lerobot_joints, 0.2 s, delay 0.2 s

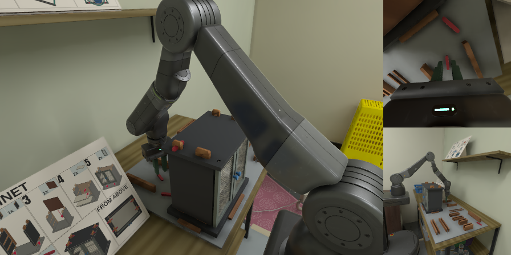R joints 9 60 76 -1 44 17, 605 -154 63, 0 -1 -100, 43 90 -1, 20. Torso joints 539. Base. Camera 139 363 614, 47 -75 -48, -85 -52 -2
{"j1.pos": 9.0, "j2.pos": 59.6, "j3.pos": 76.4, "j4.pos": -0.7, "j5.pos": 44.0, "j6.pos": 17.2, "grip.pos": 18, "t1.pos": 539.1, "forward.pos": 0.0, "left.pos": 0.0, "turn_left.pos": 0.0}

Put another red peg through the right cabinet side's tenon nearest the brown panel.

{"j1.pos": 9.3, "j2.pos": 63.1, "j3.pos": 75.7, "j4.pos": 0.3, "j5.pos": 41.5, "j6.pos": 15.2, "grip.pos": 18, "t1.pos": 539.2, "forward.pos": 0.0, "left.pos": 0.1, "turn_left.pos": 0.0}
